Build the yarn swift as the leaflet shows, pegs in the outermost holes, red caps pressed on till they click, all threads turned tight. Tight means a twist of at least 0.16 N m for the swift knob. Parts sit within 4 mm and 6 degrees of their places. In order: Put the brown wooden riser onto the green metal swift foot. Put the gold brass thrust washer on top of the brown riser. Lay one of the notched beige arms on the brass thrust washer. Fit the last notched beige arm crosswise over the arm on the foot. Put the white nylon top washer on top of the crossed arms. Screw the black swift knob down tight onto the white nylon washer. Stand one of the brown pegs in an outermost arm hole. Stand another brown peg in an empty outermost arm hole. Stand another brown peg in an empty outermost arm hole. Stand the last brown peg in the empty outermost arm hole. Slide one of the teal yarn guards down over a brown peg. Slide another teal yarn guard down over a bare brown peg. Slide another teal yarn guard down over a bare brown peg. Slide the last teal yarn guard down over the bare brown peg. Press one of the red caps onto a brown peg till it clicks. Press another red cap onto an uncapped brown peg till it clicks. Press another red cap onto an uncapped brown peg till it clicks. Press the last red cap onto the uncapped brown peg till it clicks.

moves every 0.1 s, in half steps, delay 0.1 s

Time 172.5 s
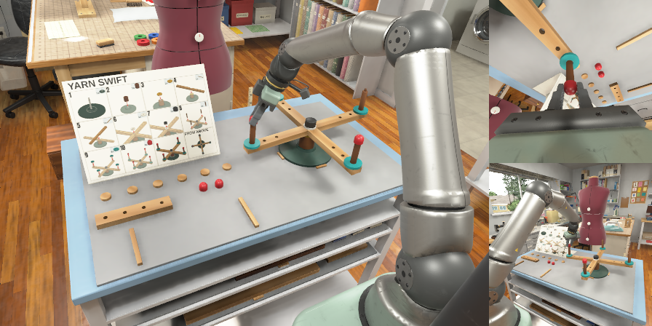C538 R510633470461592504491500400025e572546393

R498490507
R498488505
R499486503
R500484500
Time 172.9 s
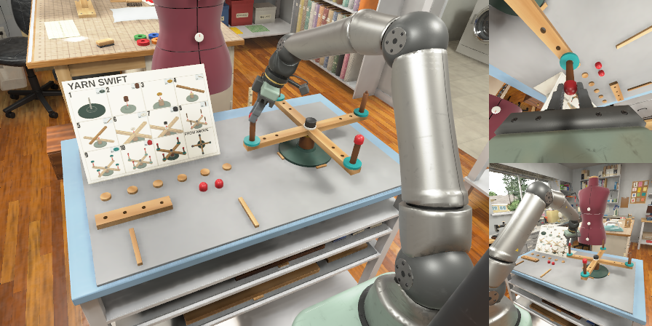C538 R510631471462592503491500400025e571546393

R500486500
R500490500
hold
hold
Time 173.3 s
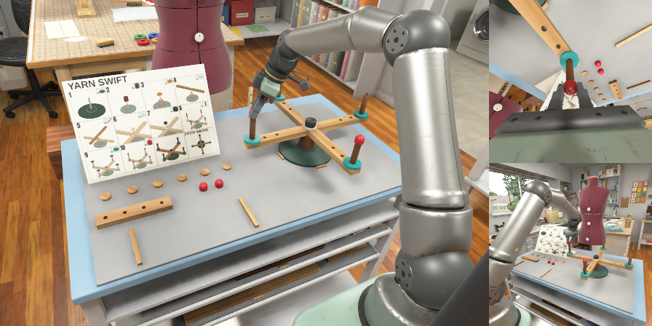C538 R510628471462592503491500400025e571545392

hold
R501504502501500502500
R501508502501500504500
R501508502
R501508502499500503500
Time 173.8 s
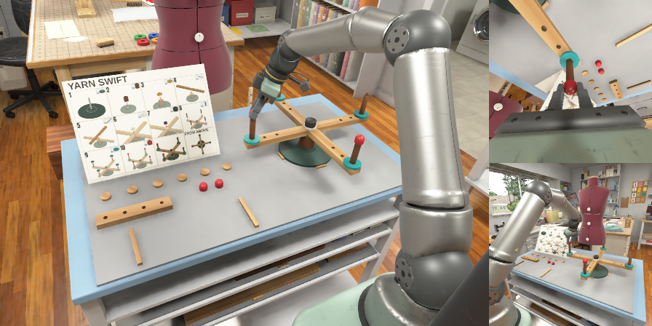C538 R510629471461592504491500400025e572545393

hold
R501500502501500502517
hold
R500500500
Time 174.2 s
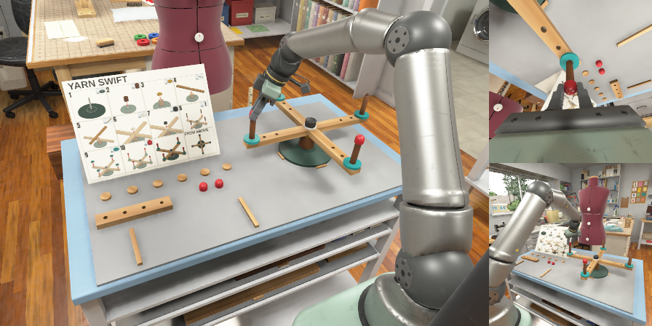C538 R510630471459591504491500400042e572546393

hold
R500496500
R500474500
R497454497501500502500
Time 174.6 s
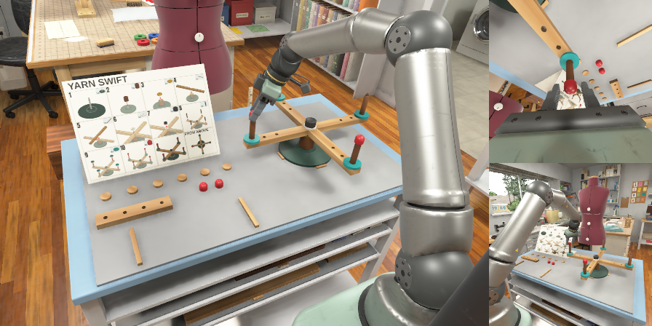C538 R510629471459591504491500400042e572546393

R483462483500498506500
R464486469500498511500
R442514450500496515500
R428534436500494517500
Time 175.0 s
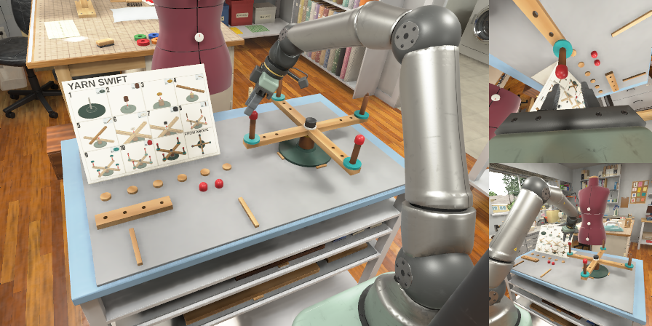C538 R502624465452588503493500400042e573542389

R434538442500496515500
R445532453501496513500
R447538452501496513500
R441550448500496515504
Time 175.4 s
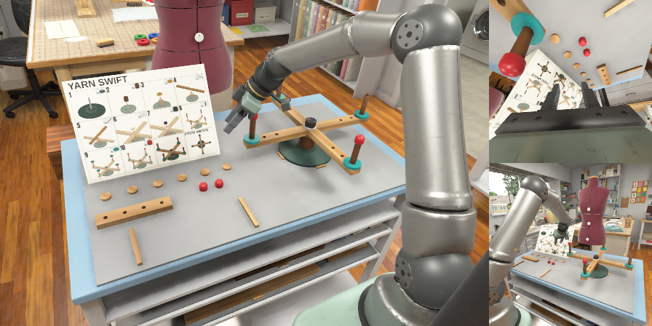C538 R490631454444583502496500400042e572542389

R438568447500494517500
R442586450501494519500
R454598460500494522500
R467602472500494522500
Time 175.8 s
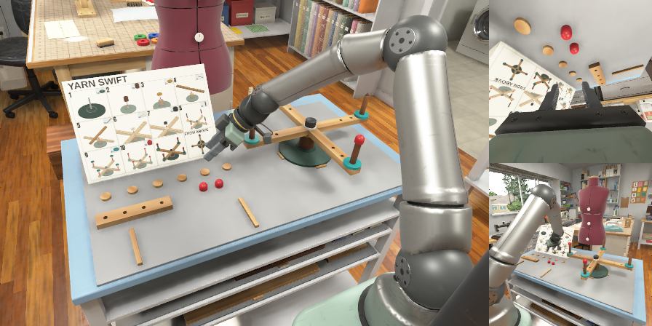C538 R477648443433575500500500400046e573548396

R483584485500496517500
R493560492500498511500
R499532496
hold
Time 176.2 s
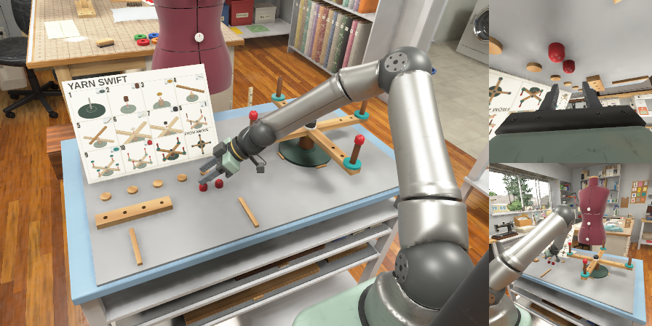C538 R474664439426567498503500400046e581567413

R501500502
R501500502
hold
hold
R500520500500498500500
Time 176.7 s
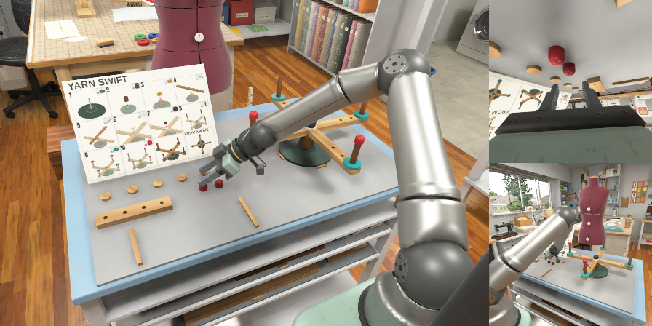C538 R473665440426567498503500400046e582568414

R500538500
R500538500
R500528500
R500520500
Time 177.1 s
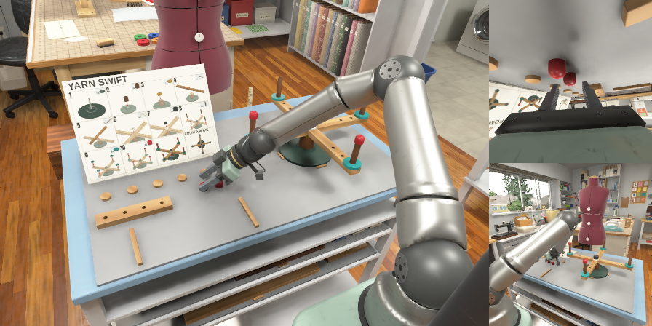C538 R473671440426567497504500400046e582574417

R500514500500500500460
R500506500501500502460
R501502502500500500474
hold
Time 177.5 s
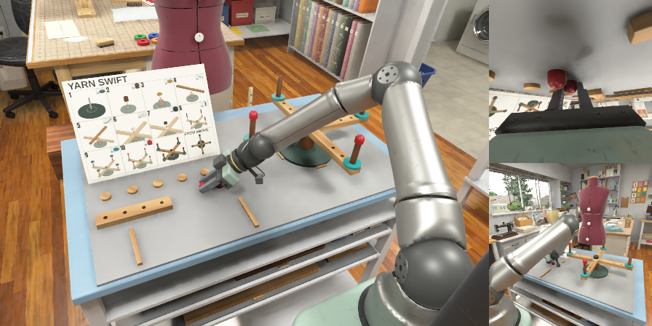C538 R473674439425566497504500400025e583577419

R501498502502500499500
R501478502502502499500
R498452501500506500500
R501428504500512500500
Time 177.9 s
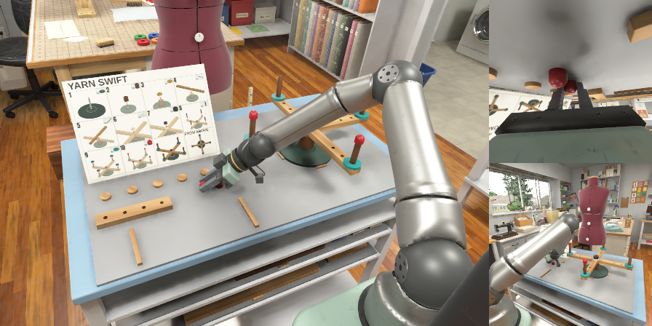C538 R474672440426567498503501400025e582575418

R504412511500520500500
R512394525500526500500
R520386539500532500500
R535394562500534500500e490416420
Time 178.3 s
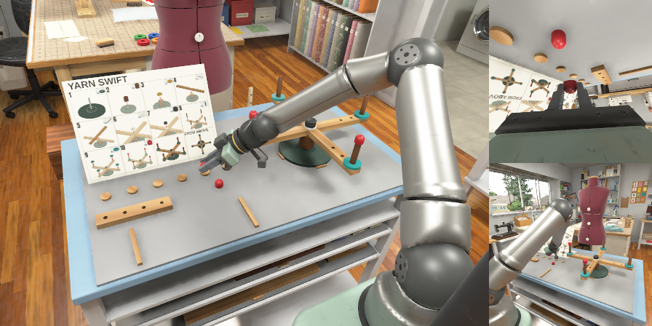C538 R475653443426567509489501401025e583559407

R546412579500536500500e486436430
R550438588501532502500e489462455
R550462588500526500500e492484480
R547480581500522500500e494496496
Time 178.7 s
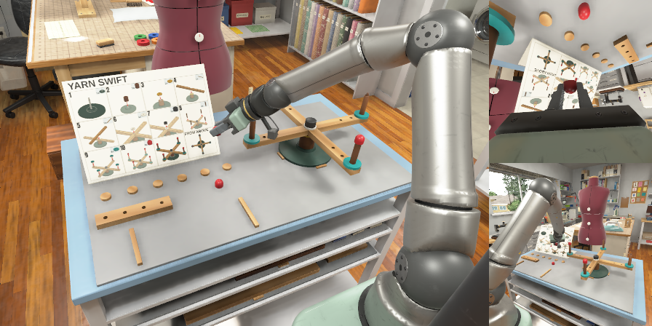C538 R484633459431567527463500407025e581544392

R542490569500518500500
R549490582500520500500
R560490603500524500500
R565488612500526500500
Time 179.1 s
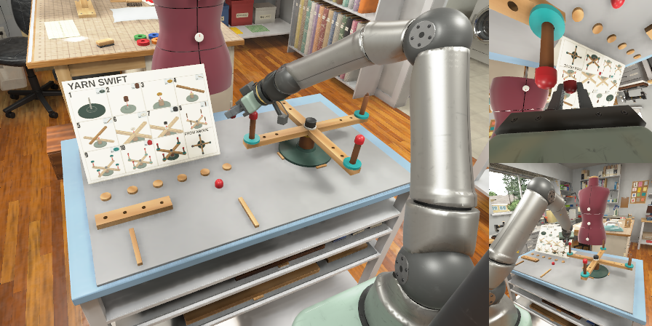C538 R497629480437567539447500415025e579545394

R570486612502528499500
R570486612502530499500
R567488611500528500500
R560490597500524500500
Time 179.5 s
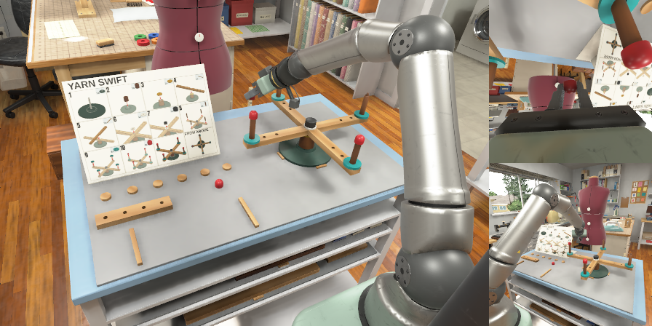C538 R510627502445567551432500427025e576549398

R552490583502520499500
R546490574502520499500
R547494576500520500500
R554496588500522500500
